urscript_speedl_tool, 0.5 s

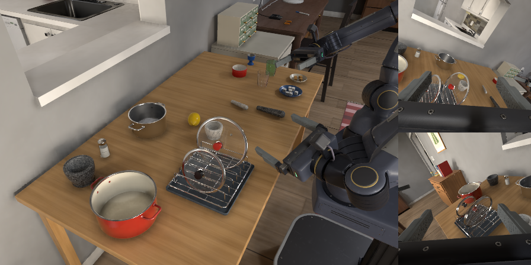R 324 485 1028, -84 17 -52, -45 32 83, 110. L 183 444 562, -52 12 85, 75 -41 52, 110. Base. Camera 850, -1 61 79, 100 1 0

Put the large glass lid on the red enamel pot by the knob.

speedl(in_tool([-0.001, -0.001, 0.001, 0.00, 0.00, 0.00]), a=5) # right
rq_move(0) # right
speedl(in_tool([-0.082, -0.042, 0.189, 0.75, 0.11, -0.26]), a=5) # left
rq_move(49) # left
set_base([0.001, 0.000, 0.000])
